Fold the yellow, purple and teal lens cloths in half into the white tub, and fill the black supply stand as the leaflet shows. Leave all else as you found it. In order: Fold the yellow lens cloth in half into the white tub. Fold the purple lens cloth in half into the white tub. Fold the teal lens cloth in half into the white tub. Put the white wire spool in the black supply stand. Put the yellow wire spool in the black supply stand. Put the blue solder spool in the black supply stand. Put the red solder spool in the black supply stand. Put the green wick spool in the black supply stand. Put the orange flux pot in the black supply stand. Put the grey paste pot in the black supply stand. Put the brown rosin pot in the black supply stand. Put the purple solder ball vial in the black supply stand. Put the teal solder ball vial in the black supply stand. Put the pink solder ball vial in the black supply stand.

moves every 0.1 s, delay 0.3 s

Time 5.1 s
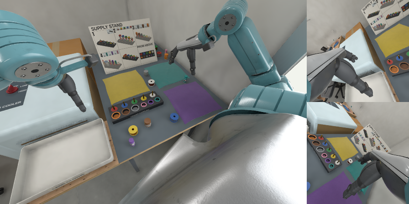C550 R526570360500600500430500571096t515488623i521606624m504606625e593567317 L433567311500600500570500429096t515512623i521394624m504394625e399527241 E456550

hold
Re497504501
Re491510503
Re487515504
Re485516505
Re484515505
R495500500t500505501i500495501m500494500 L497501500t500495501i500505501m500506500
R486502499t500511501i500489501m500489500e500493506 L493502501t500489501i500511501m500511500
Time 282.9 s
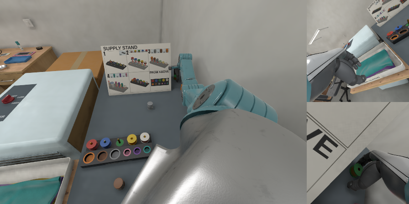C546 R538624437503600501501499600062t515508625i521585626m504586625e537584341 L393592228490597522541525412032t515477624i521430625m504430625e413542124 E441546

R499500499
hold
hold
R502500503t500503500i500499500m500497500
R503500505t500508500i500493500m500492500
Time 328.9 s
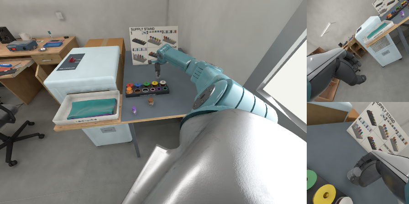C546 R503613435500600500485500599026t515526624i521567625m504567625e548562350 L393592228490597522541525412032t515477624i521430625m504430625e413542124 E441546

R498489496501495501500
R496484492501493501500
R493482488501493501500
R490485483t502507499
R488491480
R487495478
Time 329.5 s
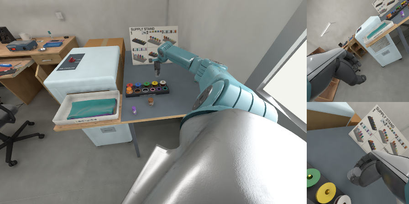C546 R500606431499600502476498597026t515526624i521567625m504567625e552559350 L393592228490597522541525412032t515477624i521430625m504430625e413542124 E441546

R487496478t501509498i499493498
R487498477t501511498i499492498m500497500e508488499
R487498478t501512497i499491497m500497499
R487499478
R487500478t500512497i500490497m500496498
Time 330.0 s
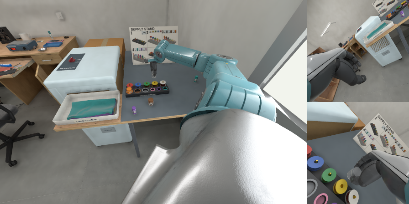C546 R493604419499600502476498597026t516526624i521567625m504566625e558553349 L393592228490597522541525412032t515477624i521430625m504430625e413542124 E441546

R487501478i500490498m500497499
R487501478
R487503477t500508499i500493499m500498500
R487505478
R488508481
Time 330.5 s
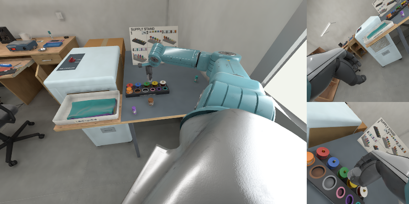C546 R486604407499600502476498597025t515526624i521566625m504566625e559552349 L393592228490597522541525412032t515477624i521430625m504430625e413542124 E441546

R490512484t501509498
R494515489
R497516495500499501500
R499513498
R500510499
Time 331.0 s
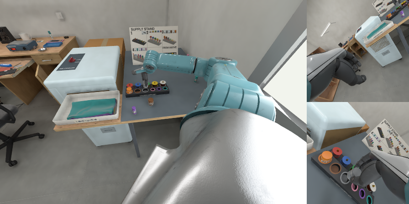C546 R482609399499600501476498597026t515525625i522566626m504566625e557558348 L393592228490597522541525412032t515477624i521430625m504430625e413542124 E441546

hold
hold
hold
hold
R499500501
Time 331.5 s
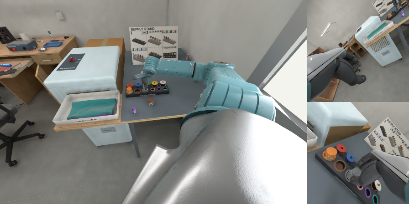C546 R481613398498600501475498597026t515525624i522566626m504566625e557560348 L393592228490597522541525412032t515477624i521430625m504430625e413542124 E441546

hold
R500501500
R501502500
R500502500
R500503500
R500504500
R500504500
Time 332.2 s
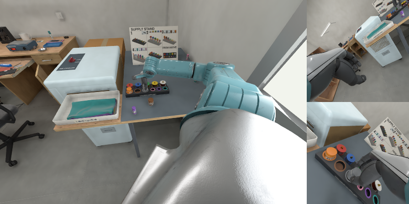C546 R481614399498600501475498597026t515525624i522566626m504566625e557560348 L393592228490597522541525412032t515477624i521430625m504430625e413542124 E441546

R500504500
R500504500
R500505500
R500504500
hold
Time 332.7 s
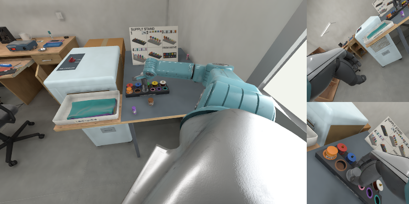C546 R481616399498600501475498597026t515525624i522566626m504566625e557562347 L393592228490597522541525412032t515477624i521430625m504430625e413542124 E441546

hold
R500500500
hold
Rt501507499i499495499m501499500
Rt500502500i500498500m500499500
Rt500499500i500501500m500501500
Rt500499500i500501500
Rt500498500i500502500m500502500
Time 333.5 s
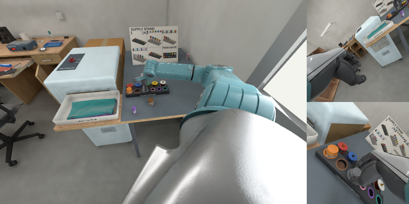C546 R481617399498600501475498597026t515525625i521567626m504566625e557563347 L393592228490597522541525412032t515477624i521430625m504430625e413542124 E441546

Rt500498500i500502500m500503500
Rt500495500i500506500m500506500
Rt500497500i500505500
hold
hold
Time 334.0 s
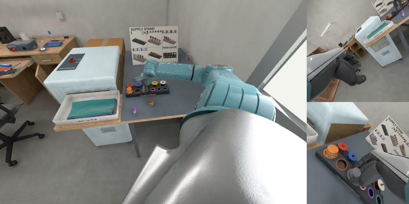C546 R481617399498600501475498597031t515523625i522569626m504569625e557563347 L393592228490597522541525412032t515477624i521430625m504430625e413542124 E441546

hold
Rt501500500
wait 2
R500494500t500496500i500504500m500504500
R500487499t500495500m500505500
R501481497500501499500
R503479494
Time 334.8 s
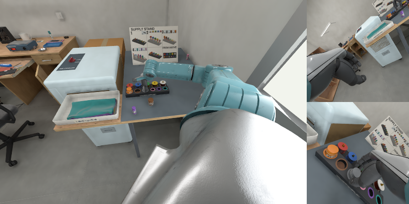C546 R481616399498600501475498597042t515519625i522575626m504575625e557562347 L393592228490597522541525412032t515477624i521430625m504430625e413542124 E441546

R505484486499502499500
R508492479499503499500
R510496475499503499500
R509498474499503499500e510485498
R509501473e511505493
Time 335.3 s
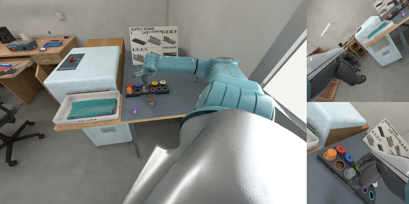C546 R483608393499600501478499598048t515515625i522578626m504578625e560554348 L393592228490597522541525412032t515477624i521430625m504430625e413542124 E441546

R509503474e514520488
R510506476e513521487
R509509477
R507515481
R505520487
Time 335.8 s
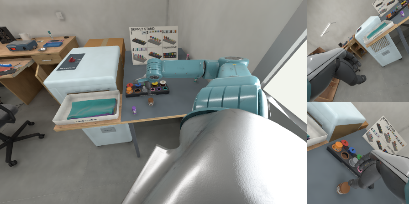C546 R489609378500600500481500598048t515515625i522578626m504578625e566556344 L393592228490597522541525412032t515477624i521430625m504430625e413542124 E441546

R503521494
R501519498
R500514499
R500510499
hold
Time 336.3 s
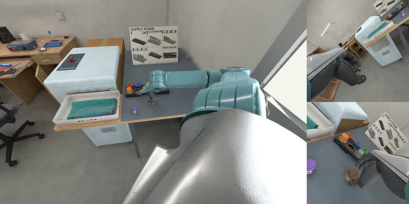C546 R491619373500600500481500598048t515515625i522578626m504578625e569561341 L393592228490597522541525412032t515477624i521430625m504430625e413542124 E441546

R500502501
hold
R500500500
Rt500505500i499495500m500497500
Rt500511500i499490500m500491500
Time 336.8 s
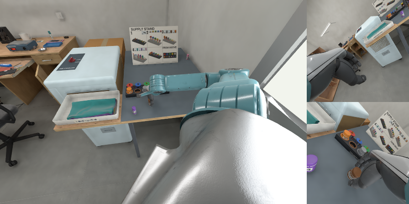C546 R491621373500600500481500598048t515515625i522578626m504578625e568562340 L393592228490597522541525412032t515477624i521430625m504430625e413542124 E441546

Rt500513500i500488500m500488500
Rt500506500i500492500m500492500
Rt500505500m500494500
Rt500503499i500495499m500500499
Rt501509498i500492498m500499499
Rt501512497i500490497m501498499
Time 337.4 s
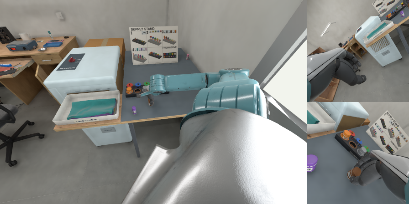C546 R491621373500600500481500598028t515525625i521568626m504567626e569562340 L393592228490597522541525412032t515477624i521430625m504430625e413542124 E441546

Rt501512497
Rt501512497i499490497m500498499
Rt502512497
hold
hold
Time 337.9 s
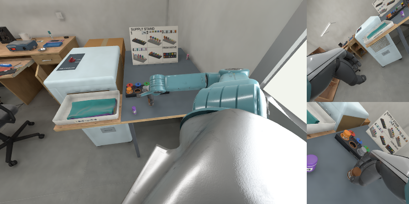C546 R491621373500600500481500598025t515526625i522567626m504566625e569562340 L393592228490597522541525412032t515477624i521430625m504430625e413542124 E441546

hold
hold
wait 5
R500498500
R500497500
R500494500
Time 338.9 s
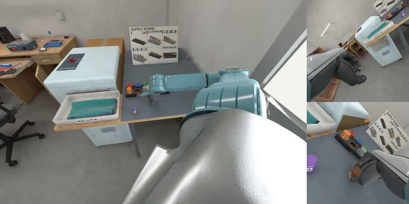C546 R491621373500600500481500598025t515526624i521567626m504566624e569562340 L393592228490597522541525412032t515477624i521430625m504430625e413542124 E441546

R499491501e499494503
R496487502e497490506
R492483503
R486484505
R483488508
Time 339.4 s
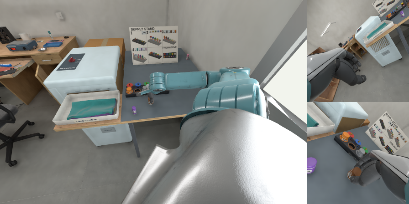C546 R490616374500600500481500598025t515526624i521567626m504566624e568560342 L393592228490597522541525412032t515477624i521430625m504430625e413542124 E441546

R482491510
R482493511
R482495512
R481497512
R483498514
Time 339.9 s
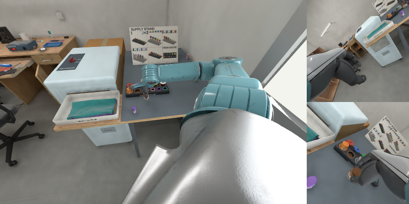C546 R482611378500600500481500598025t515526624i521567626m504566624e560557347 L393592228490597522541525412032t515477624i521430625m504430625e413542124 E441546

R485499517
R487500518
R488500519
R489501520
R491501520
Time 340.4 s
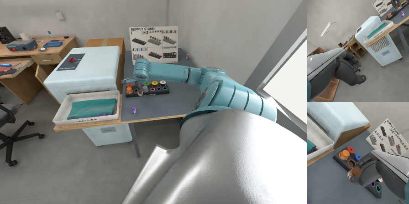C546 R473610386500600500481500598025t515526624i521567626m504566624e550567348 L393592228490597522541525412032t515477624i521430625m504430625e413542124 E441546

R493503517
R495505514t503512497
R497507509
R499505506
R500503503
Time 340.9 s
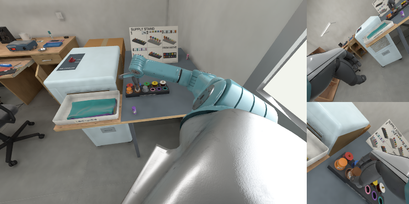C546 R469612396500600500481500598025t516526624i521567626m504566624e543571348 L393592228490597522541525412032t515477624i521430625m504430625e413542124 E441546

hold
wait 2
R500501500
hold
R501502500
R500503500
